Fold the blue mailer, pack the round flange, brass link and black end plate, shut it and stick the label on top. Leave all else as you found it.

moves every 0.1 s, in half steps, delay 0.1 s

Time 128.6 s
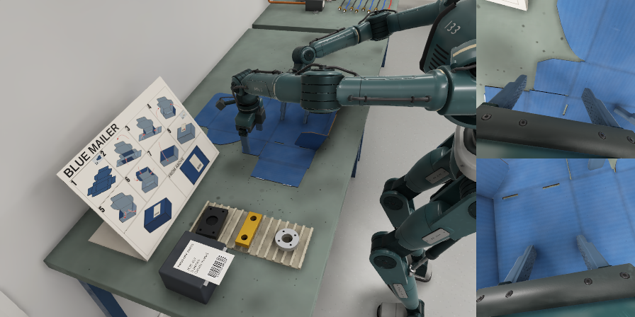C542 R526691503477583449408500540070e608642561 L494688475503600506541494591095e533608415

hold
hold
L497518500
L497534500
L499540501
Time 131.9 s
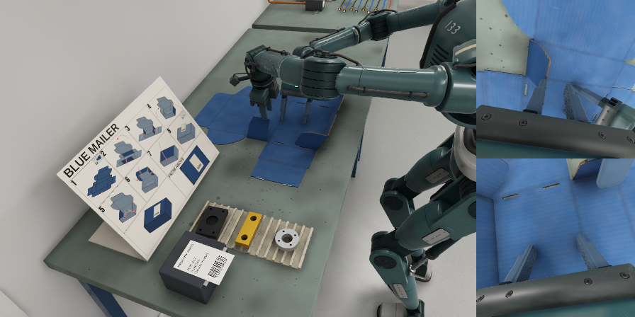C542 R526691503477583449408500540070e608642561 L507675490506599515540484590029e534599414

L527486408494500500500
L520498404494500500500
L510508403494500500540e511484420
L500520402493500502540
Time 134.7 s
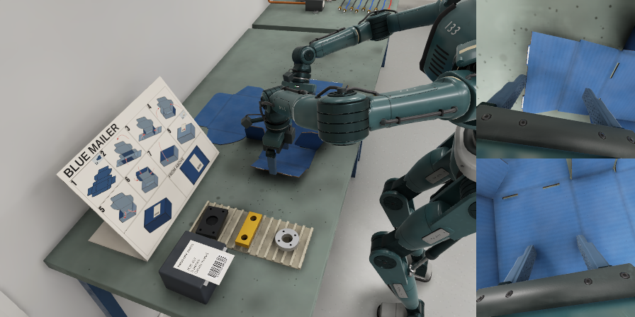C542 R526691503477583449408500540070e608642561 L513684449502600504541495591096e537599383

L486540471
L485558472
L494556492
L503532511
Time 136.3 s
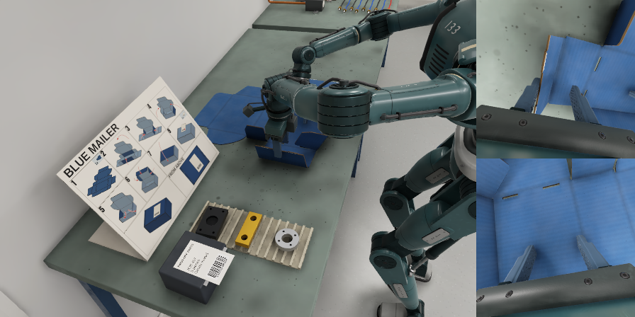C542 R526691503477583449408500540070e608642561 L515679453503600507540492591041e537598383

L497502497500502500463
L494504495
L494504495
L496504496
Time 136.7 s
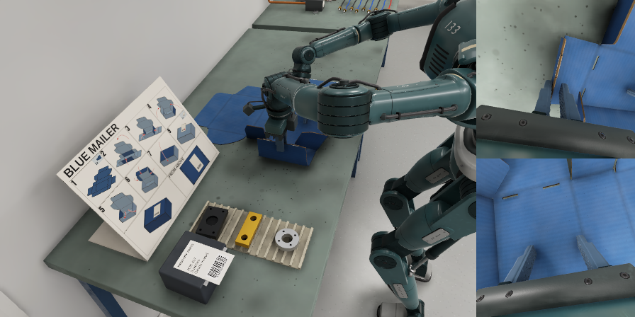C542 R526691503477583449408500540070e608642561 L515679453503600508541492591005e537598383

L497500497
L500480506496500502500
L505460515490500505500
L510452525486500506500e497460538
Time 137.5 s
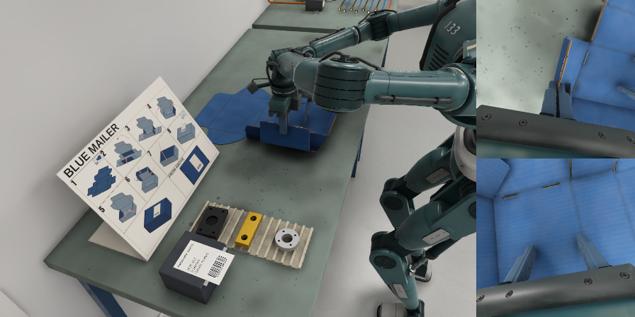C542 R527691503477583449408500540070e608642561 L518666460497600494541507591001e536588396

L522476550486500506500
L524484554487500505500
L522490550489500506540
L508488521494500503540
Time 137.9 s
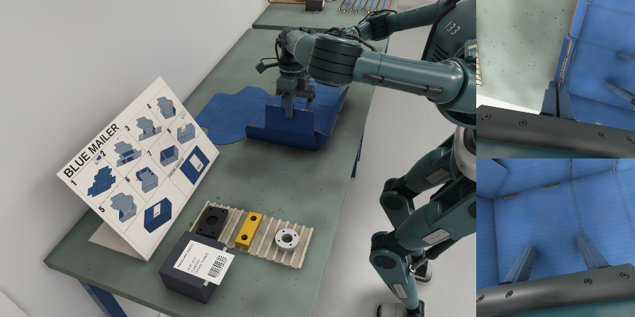C542 R527691503478583449408500540070e608642561 L523662471492598483540519590002e537585411

L492478490499504501540e505482491
L486456479501516499540e509472473
R506522500 L494442489501530499540
R506498500 L503460514504538498536
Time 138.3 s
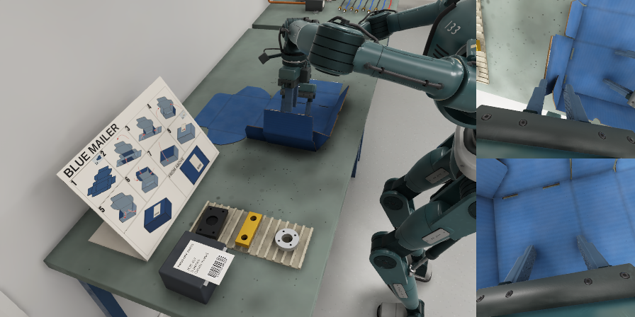C542 R527691503478583449408500540070e608642561 L522654470490598482547520586038e538580407

R507470504503500497460 L511488535506538497500
R510438525508500497460 L517500543506538497500
R519422550514500494460e506446532 L520502543506538497500
R524422560517500494460e509440535 L520508540508536497500
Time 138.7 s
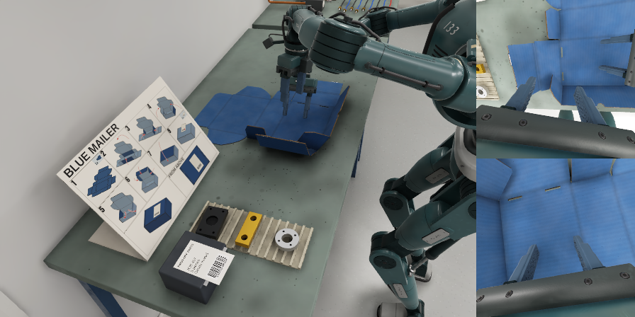C542 R529682507480586453408500540050e609635566 L525650477488599489570516569070e538581410

R530426560518500492460 L516514536508536497500
R542438552517502491463 L513522531507538495500
R556450543517502491500 L511530526507538495500
R575468531518500492500 L509538522508536497500e493520502
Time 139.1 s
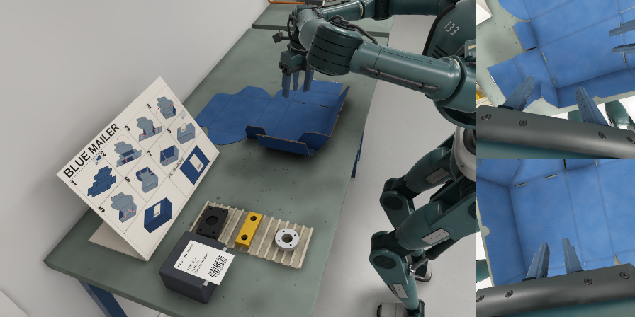C542 R537667519484592465409500541014e613625573 L529654485489599498588510547070e537586412

R590482523517500494500 L508542518508536497500
R600490518515500492500 L506546514508536497500
R600490515517500491500 L505548513507536495500
R598494514517500491500 L502546510507538495500
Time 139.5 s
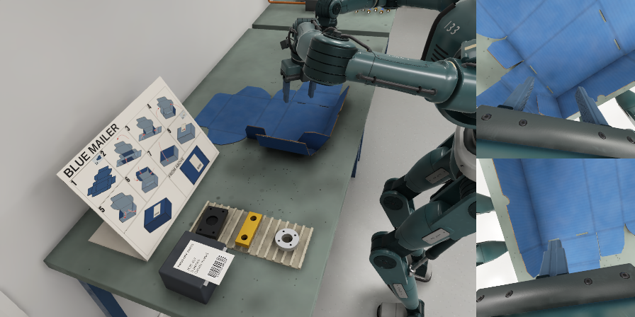C542 R557663524489597477409500541000e625621580 L531664488493600507598505521070e535592412

R597504516517500491500e553486525 L502546507508538497500
R591526513515500492500e549494518 L502548504508536497500
R580542508515500492500e537504513 L503550503508536497500
R548532504 L500550503508538497500
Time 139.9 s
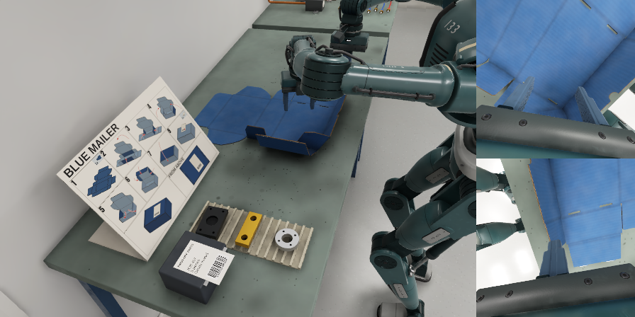C542 R578666526495599489409499542000e636620584 L531674490499599514600502493070e533600410

R516510501503500497500 L499548501506538497500
L499548501506536497500
L500546503508534497500e499530499
L501528501506522497500
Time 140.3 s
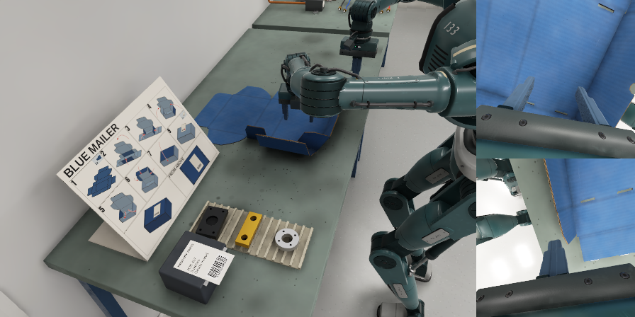C542 R581669527497600492409500542000e636620584 L531686490508598519592500462070e533608409

hold
hold
L500500500
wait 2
L501500499
L503500500
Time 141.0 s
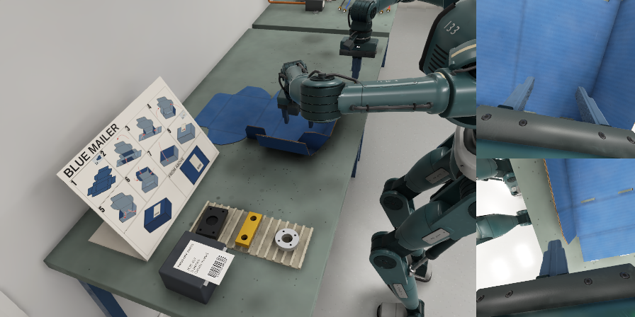C542 R581669527497600492409500542000e636620584 L532687490509598519591500459070e533609409

hold
hold
hold
R506544497 L504522504
R510580498500502500500 L506542508500498500500
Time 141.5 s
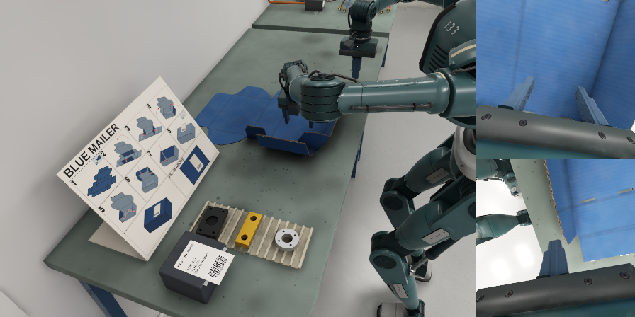C542 R581670526496600492409500542000e637622584 L532687491509598519591500459070e533610410

R493560513499514499500 L505548507
R470520527500528497500 L500540503
R456502527501534499500 L500522500
R447502522500536497500
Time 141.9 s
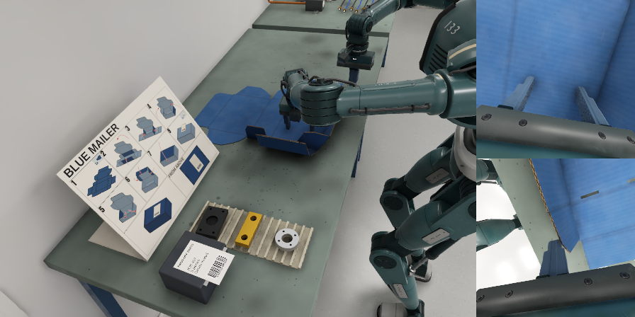C542 R577680530497600493418501557000e636625583 L533694492509598519592500460070e533614412

R444502511500536497500
R445502498500536497500
R447502487500536497500
R449502478500534497500
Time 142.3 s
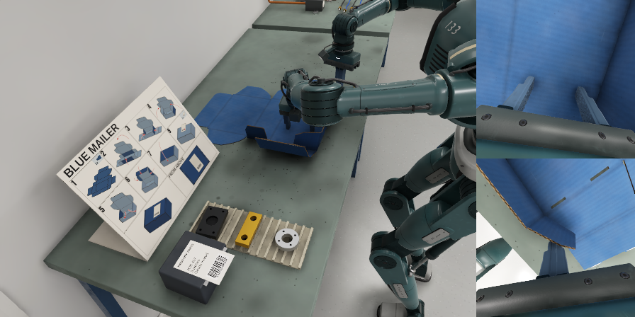C542 R567680531497600493434504575000e627627580 L533694492509598519592499460070e533614412

R455502469500534497500
R462502462500536497500e455504475
R471502455500536500500e458502475
R482500448500534500500
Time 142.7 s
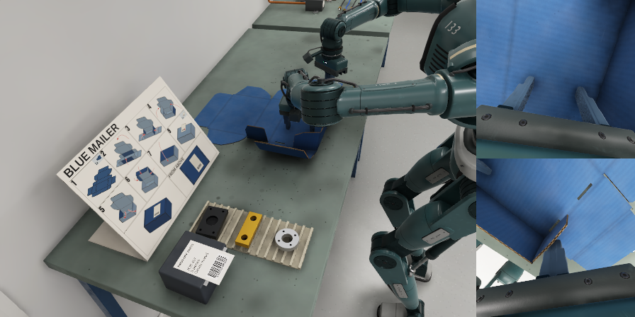C542 R558680522497600494460505592000e617628574 L533694492509598519592499460070e533614412

R495500446500534497500
R497496453498536496500
R475476488499534499500
R449458526499532499540
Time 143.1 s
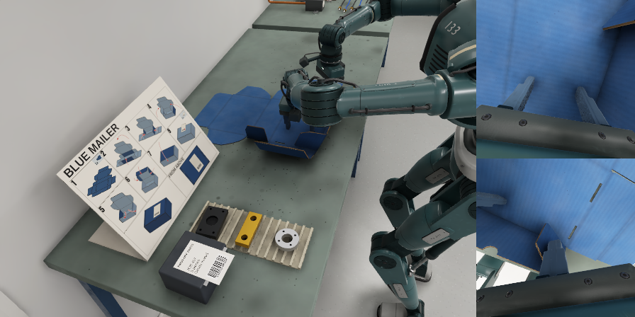C542 R556679514498600494482506598000e611629570 L533694492509598519592499460070e533614412

R437466554500532497540
R438488568500532497540
R438504576500532497540
R438516579500530497540
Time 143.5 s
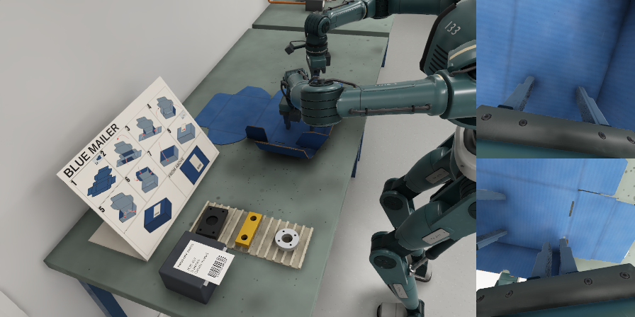C542 R544673526498600494507506600024e608626569 L533694492509598519592499460070e533614412

R441528576500530500540e490500491
R442538572500532500540e484500485
R442550566501532499540
R445554558501528499540
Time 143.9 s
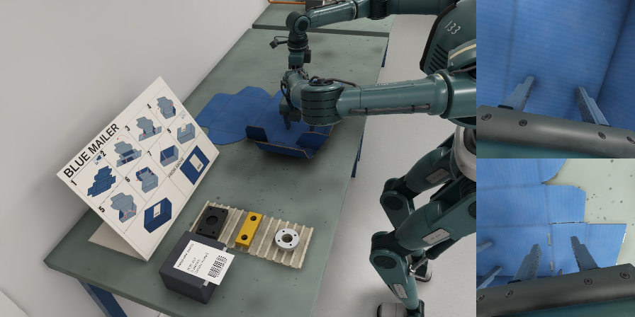C542 R531679542498600494531507595060e604627565 L533694492509598519592500460070e533614412

R465538536501518499500
R488514513501506501500
hold
hold
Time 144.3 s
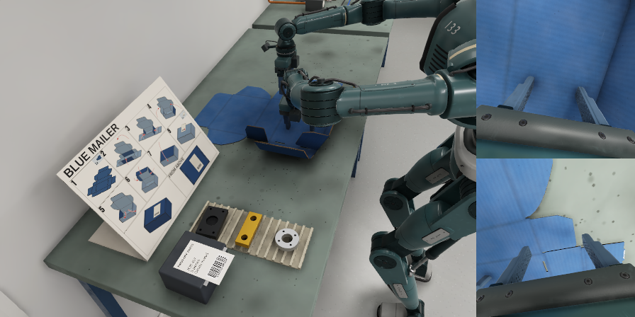C542 R526685548497600494541506591095e601628562 L533694492509598519592499460070e533614412

hold
hold
R496504502
hold
R497504500
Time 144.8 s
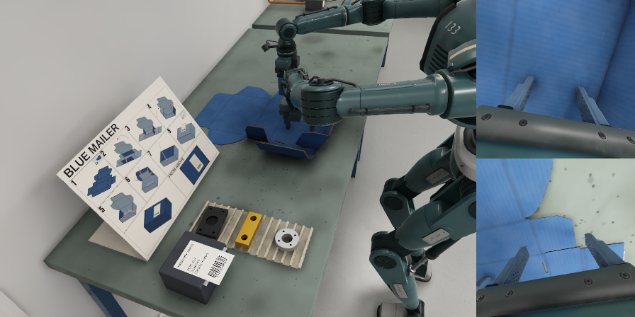C542 R525685548497600494541506591095e601628561 L533694492509598519592499460070e533614412

hold
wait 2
R496522499 L499526499
R494540497 L499528499
R496544496 L499530499
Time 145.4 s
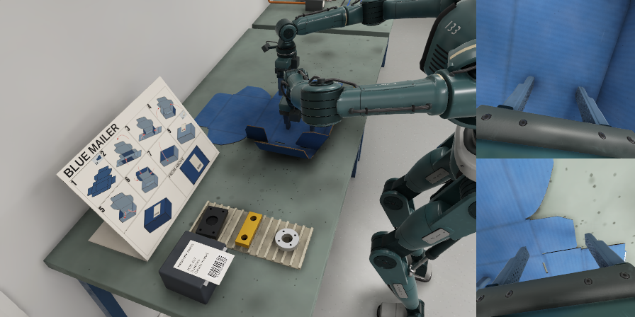C542 R525688548497600494541506591095e601630560 L533694492509598519592499460070e533614412

R494536495
R489520485
R485510475
R486504477
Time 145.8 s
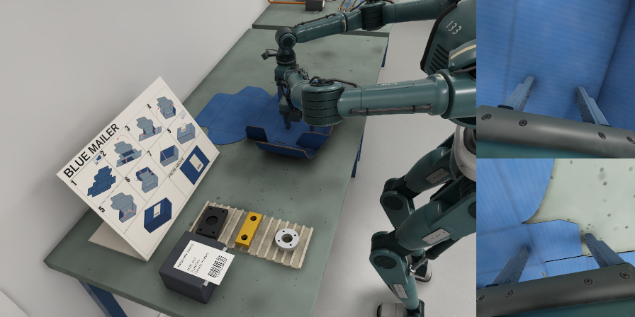C542 R524693546498600496542504591096e599631557 L533694492509598519592499460070e533614412

R492494488
R494482489 L500530500
R492470488
R489466485
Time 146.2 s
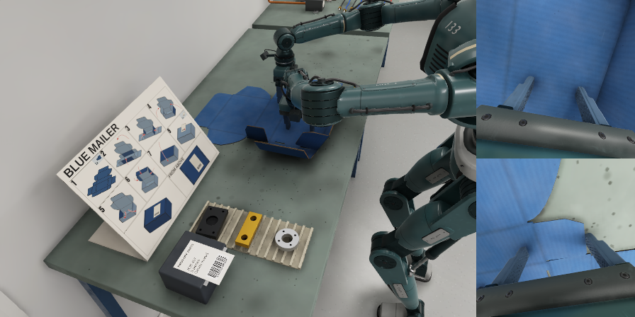C542 R524690545498600496541504591097e599630558 L533694492509598519592499460070e533614412

R488464481
R486462474
R483464468
R480468463493500502500e484478488
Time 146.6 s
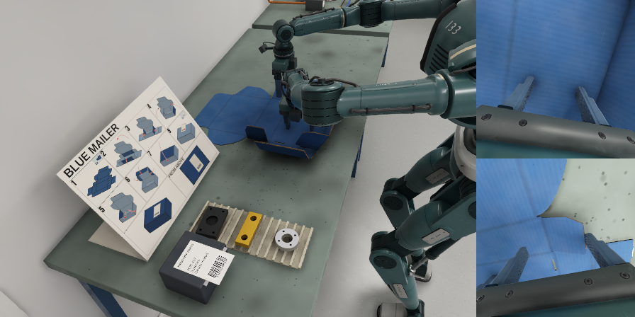C542 R522682542498600496541505591096e597626557 L533694492509598519592499460070e533614412

R478474458492500503480
R478482458490498505500
R478490458489498503466
R480504463489498503500
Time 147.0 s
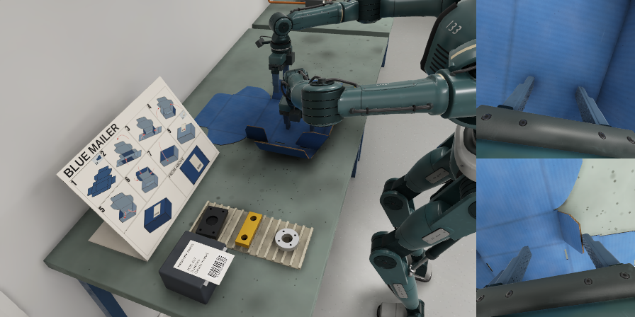C542 R519674535496600492542508591078e594623554 L533694492509598519592500460070e533614412

R482516467490498505466
R485526472490500505500
R485534475490500502475
R486540479492500500500
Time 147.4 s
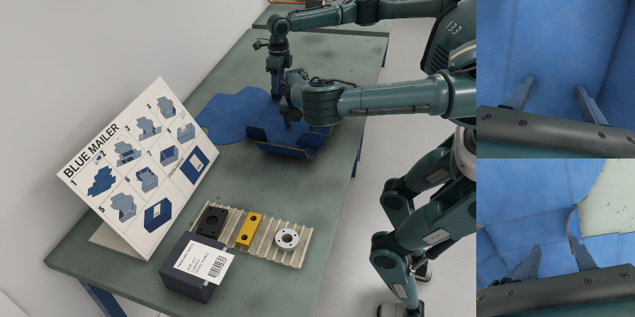C542 R516676527493599486541515590040e592625551 L533694492509598519592499460070e533614412

R488542481492500503500
R491538483
R494530489
R509486502501500499500
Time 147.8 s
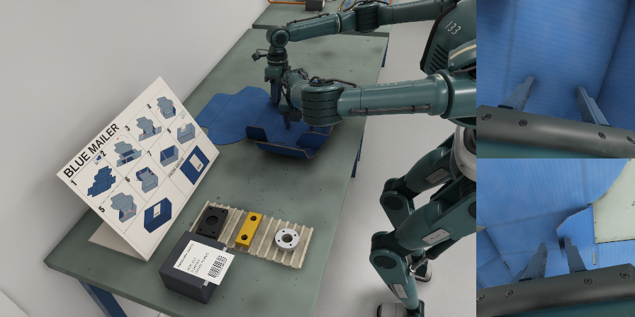C542 R514684523492598482541519589030e592629548 L533694492509598519592499460070e533614412

R529442519504500498500
R551436530504500498500
R567456537503500497500e547482570
R580476540504500496500
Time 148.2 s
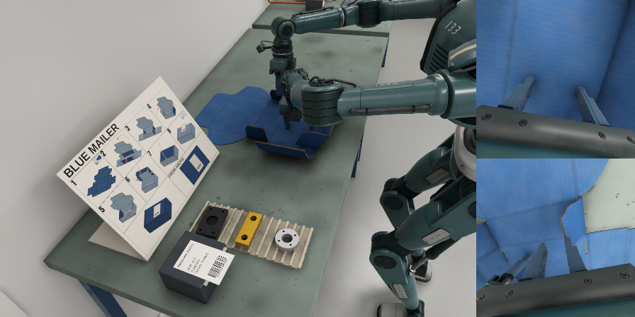C542 R523673527493599485541516590030e599625560 L533694492509598519592499460070e533614412

R585488543504500496500
R583498549504500496500
R578508557504500496540
R571520565504498496540
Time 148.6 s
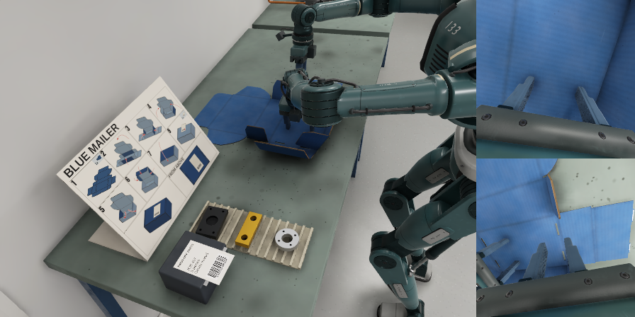C542 R541670537494599489541512590031e615626574 L533694492509598519592499460070e533614412

R564530572504498496540
R560534574504500496540
R554538568504500496540
R536552549503500497533e545504516
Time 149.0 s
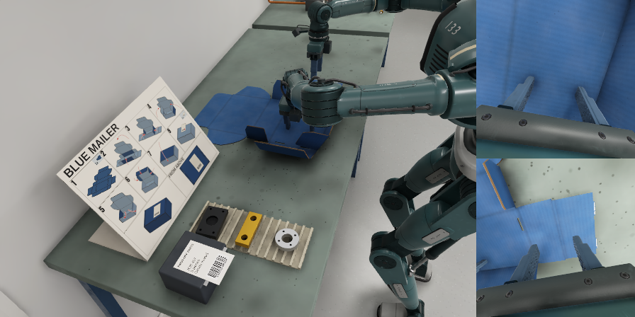C542 R556676552496600493541508591067e630627581 L533694492509598519592499460070e533614412

R517560526503500497500
R503540511
hold
R497504500
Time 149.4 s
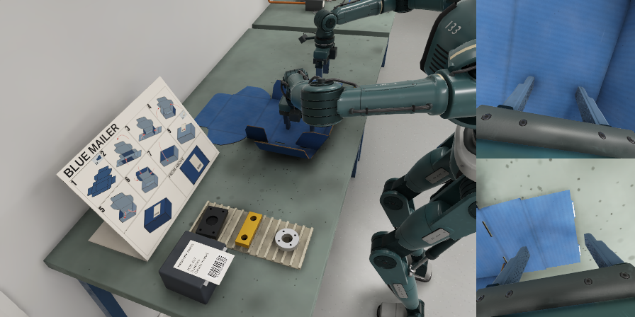C542 R559685557497600494541506591095e633629582 L533694492509598519592499460070e533614412

hold
R496506502
R496522502
R496538502
R496542502
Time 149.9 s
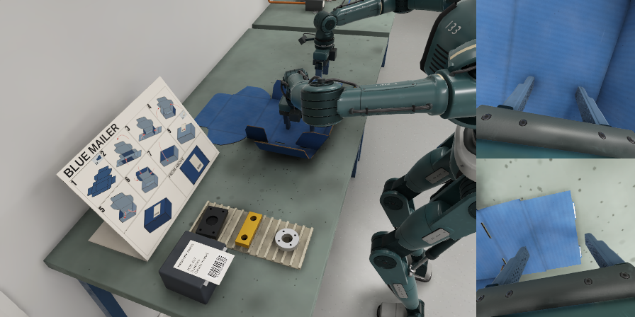C542 R559689557498600494541506591095e632630581 L533694492509598519592499460070e533614412

R494534497
R491520483
R485510472
R486502474
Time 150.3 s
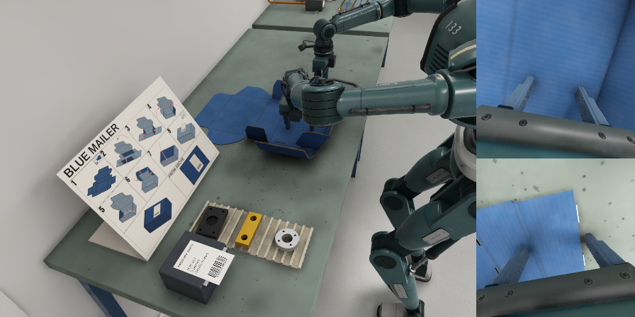C542 R558693556498600496542504591097e630632580 L533694492509598519592499460070e533614412

R492494485
R492480488
R491470486
R491466483
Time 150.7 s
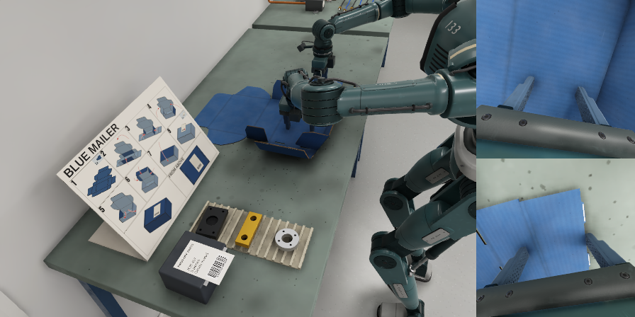C542 R558690555498600496542504591097e630631580 L533694492509598519592499460070e533614412

R488464478
R485466475
R486474477
R497506503
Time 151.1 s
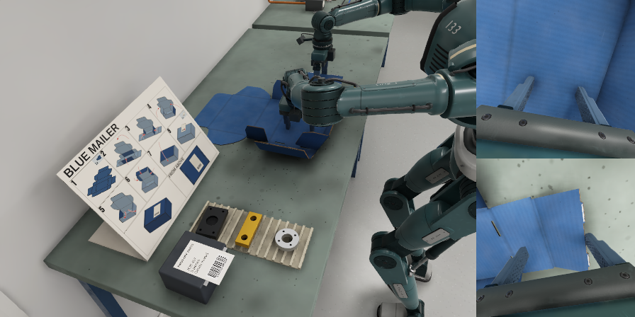C542 R557682552499600496542504591097e628629580 L533694492509598519592499460070e533614412

R510540528
R508558527
R502558510e508512500
R494534492
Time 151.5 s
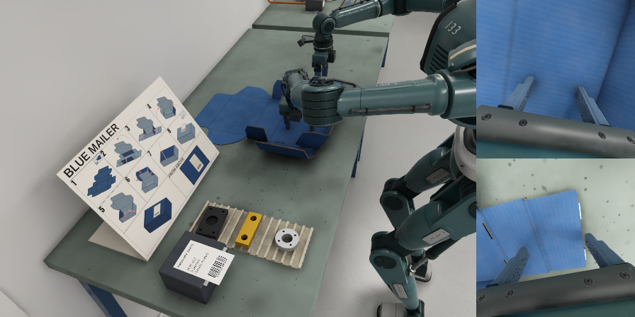C542 R558691556498600494541506591095e631631580 L533694492509598519592499460070e533614412

R489504482
R489486482
R488470481
R486462477
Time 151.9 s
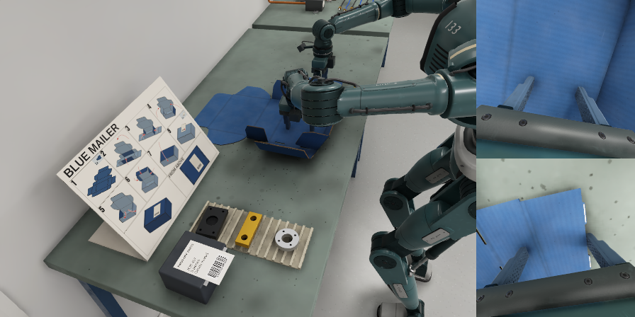C542 R558691554498600496542505591097e630631580 L533694492509598519592499460070e533614412

R486460474496498502479
R486464474
R488468478494498503462
R486474474492498503500
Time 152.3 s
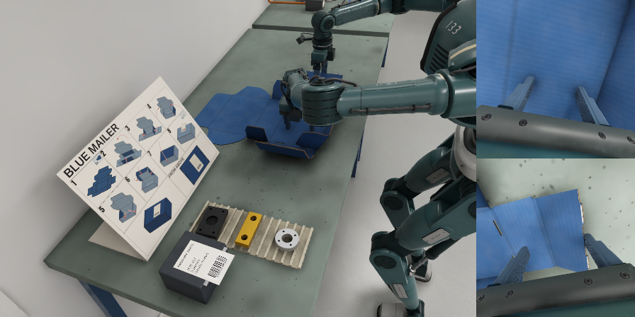C542 R557681551498600496541505591082e628628580 L533694492509598519592499460070e533614412

R486480479493500502462
R489486482
R491492486496500502460
R494498495497500500460
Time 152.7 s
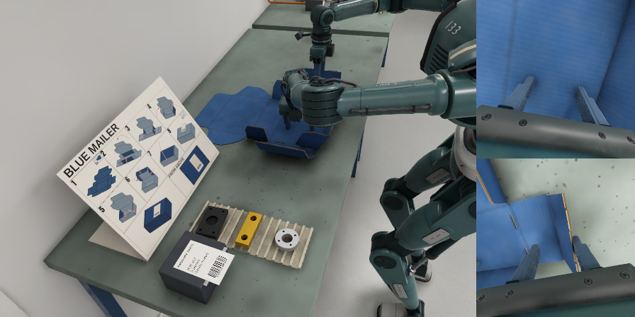C542 R555677547497600493541508591046e626627579 L533694492509598519592499460070e533614412

R497504503500500500460
R499504507500500500500
R500504508
R500506508
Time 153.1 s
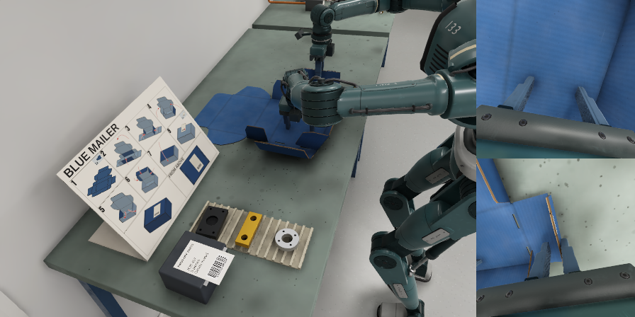C542 R555677548496600492541508591010e627627580 L533694492509598519592499460070e533614412

R499502504
R491478489506500497500
R486452477514500494500
R480446465518500492500
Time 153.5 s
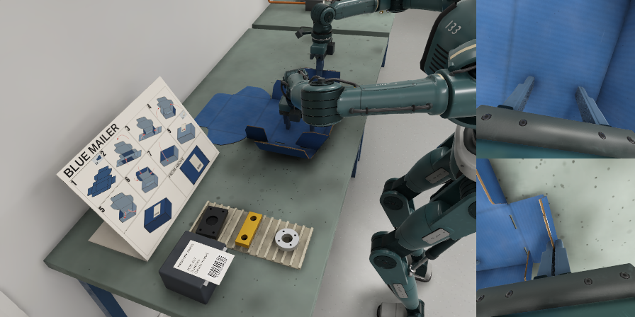C542 R555673548499600497541503591002e623625578 L533694492509598519592499460070e533614412

R477450457518500492500
R472458450515500492500e433462463
R469466445515500492500e436448460
R468476438517500494500e434446451
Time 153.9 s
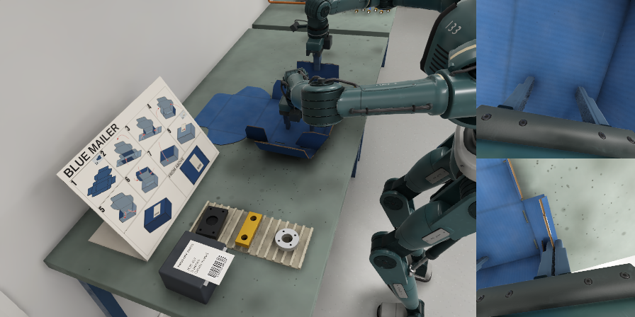C542 R551663538506599512541487590002e608616571 L533694492509598519592500460070e533614412

R465486435517500494500e434446442
R466498434517500494500e435446429
R466506439515500495540e445458430
R477508466507500498540e471478460
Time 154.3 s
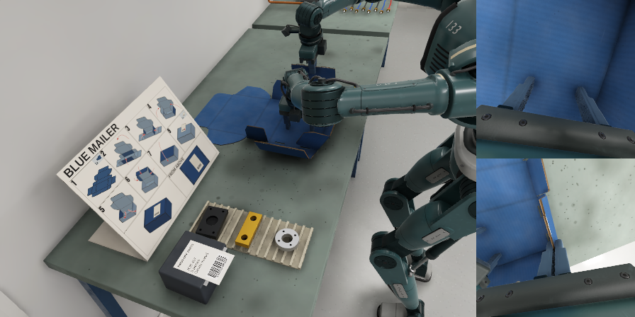C542 R545659524512596526540471587002e594606556 L533694492509598519592500460070e533614412

R494502500499500501540e503490503
R513490539487500505540e536492547
R523476561482496508540
R516454550487484505536
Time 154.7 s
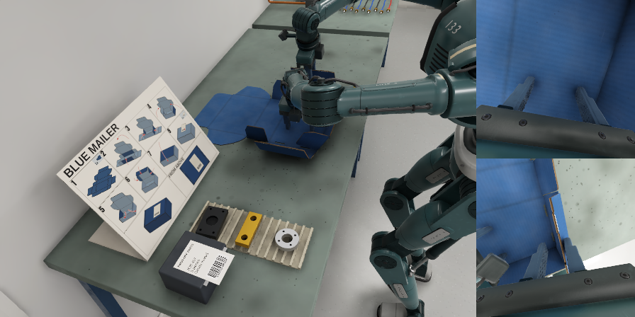C542 R545658526510597523540475588038e600603563 L533694492509598519592499460070e533614412

R503440527494470500540
R482462514494464497540
R465492517491464495540
R458508522488464492536
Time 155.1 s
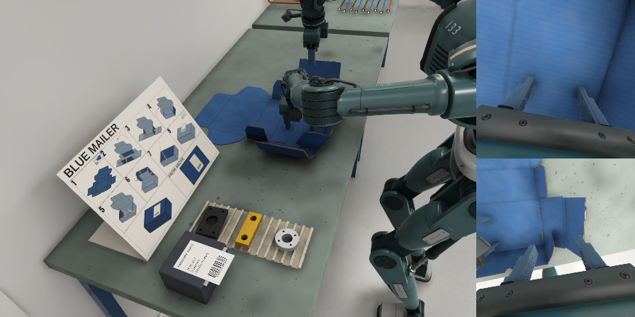C542 R545649532505598518519482596074e603600566 L533694492509598519592499460070e533614412

R458508519488464492500
R458508519488464495500
R458508519488464495500
R461510519488464495500
